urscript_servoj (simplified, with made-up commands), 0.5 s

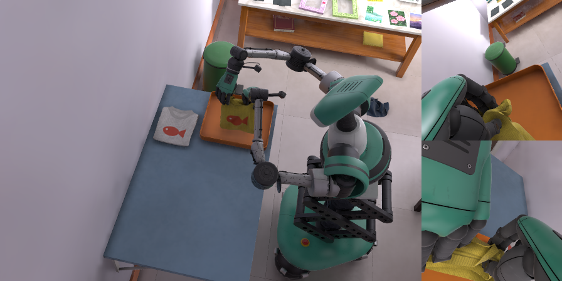R joints 102 44 -64 83 105 -82 -36, 597 -141 180, 0 0 -100, 24 97 0, 4, tips 16 40 123, 21 60 126, 4 59 126, -13 53 122, -28 55 109. L joints 107 15 -71 95 87 -71 7, 479 -138 183, 0 0 -100, -28 96 0, 7, tips 15 -38 123, 22 -61 125, 4 -60 125, -13 -57 122, -27 -58 109. Torso joints 124. Base. Camera 444 1168 1705, 10 -57 -81, -98 -22 4
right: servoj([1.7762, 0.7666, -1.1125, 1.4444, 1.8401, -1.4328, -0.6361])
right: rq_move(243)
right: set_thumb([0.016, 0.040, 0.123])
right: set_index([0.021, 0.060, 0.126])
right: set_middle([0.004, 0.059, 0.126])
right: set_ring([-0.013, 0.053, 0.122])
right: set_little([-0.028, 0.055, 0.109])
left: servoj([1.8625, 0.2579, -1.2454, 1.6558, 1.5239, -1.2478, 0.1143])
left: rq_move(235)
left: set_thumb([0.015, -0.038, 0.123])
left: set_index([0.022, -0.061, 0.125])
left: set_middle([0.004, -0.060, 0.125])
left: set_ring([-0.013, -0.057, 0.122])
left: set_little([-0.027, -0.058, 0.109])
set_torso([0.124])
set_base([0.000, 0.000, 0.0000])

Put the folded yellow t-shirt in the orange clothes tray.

right: servoj([1.7104, 0.8069, -1.1290, 1.4753, 1.8290, -1.3767, -0.6781])
right: rq_move(255)
right: set_thumb([0.018, 0.059, 0.115])
right: set_index([0.020, 0.046, 0.120])
right: set_middle([0.004, 0.052, 0.123])
left: servoj([1.8190, 0.2538, -1.3065, 1.6701, 1.4711, -1.1795, 0.1254])
left: rq_move(255)
left: set_thumb([0.017, -0.054, 0.116])
left: set_index([0.021, -0.049, 0.121])
left: set_middle([0.005, -0.055, 0.123])
set_base([0.000, 0.000, 0.0001])
